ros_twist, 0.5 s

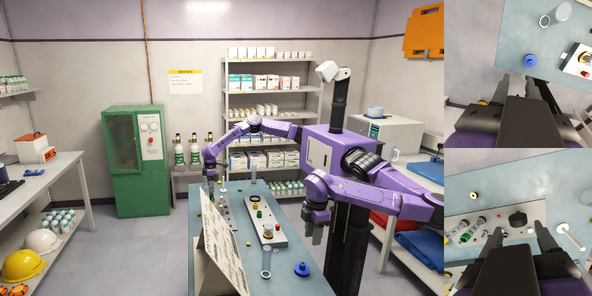R 607 -275 112, 0 0 -100, -11 -99 0, 68. L 370 370 202, 0 0 -100, 0 -100 0, 36. Base. Camera 850 1047 792, -22 -92 -32, -97 23 -1

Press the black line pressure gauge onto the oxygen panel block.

right_twist: {linear: {x: -0.001, y: 0.001, z: -0.082}, angular: {x: 0.00, y: 0.00, z: 0.00}}
right_gripper: {position: 0.068}
left_twist: {linear: {x: 0.000, y: 0.000, z: 0.000}, angular: {x: 0.00, y: 0.00, z: 0.00}}
left_gripper: {position: 0.036}
cmd_vel: {linear: {x: 0.000, y: 0.000}, angular: {z: 0.000}}
